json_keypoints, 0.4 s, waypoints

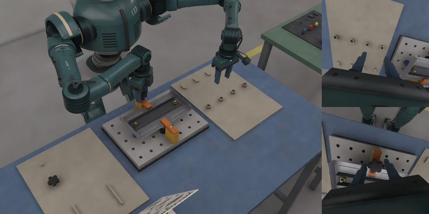R 287 -26 976, -1 1 -100, -45 90 2, 51. L 444 274 1024, 0 0 -100, 0 -100 0, 50. Base. Camera 1122 -622 1971, -53 45 -72, 62 78 3
{"right": {"points": [288.6, -27.8, 1096.4, 303.0, -58.2, 975.8, 271.4, 5.3, 976.9]}, "left": {"points": [443.8, 274.3, 1144.0, 444.1, 239.1, 1024.0, 444.0, 309.4, 1024.0]}, "base": [0.0, 0.0, 0.000]}

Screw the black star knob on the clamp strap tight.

{"right": {"points": [287.7, -27.7, 1096.2, 299.4, -34.5, 976.1, 274.5, -18.7, 976.4]}, "left": {"points": [443.6, 274.4, 1144.1, 443.9, 239.2, 1024.1, 443.7, 309.5, 1024.1]}, "base": [0.0, -0.2, 0.000]}
